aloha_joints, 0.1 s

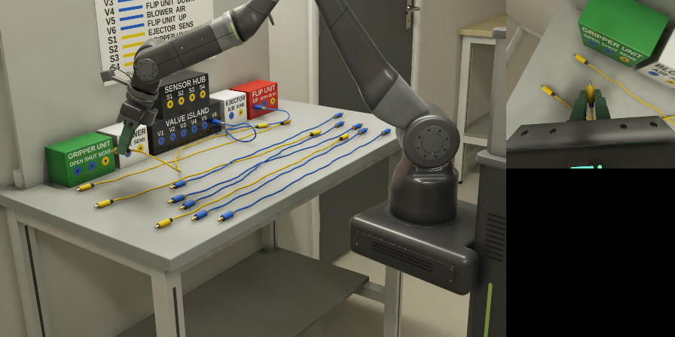R joints -45 44 68 -3 44 6, 585 426 99, 31 26 -91, 65 -76 0, 13. Torso joints 406. Base. Camera -733 1213 589, 70 -63 -35, -68 -73 -4
[-0.788, 0.768, 1.180, -0.047, 0.775, 0.110, 0.11, 0.406, 0.000, 0.000, 0.000]

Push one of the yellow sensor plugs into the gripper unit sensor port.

[-0.788, 0.759, 1.241, -0.148, 0.740, 0.337, 0.00, 0.406, 0.000, 0.000, 0.000]
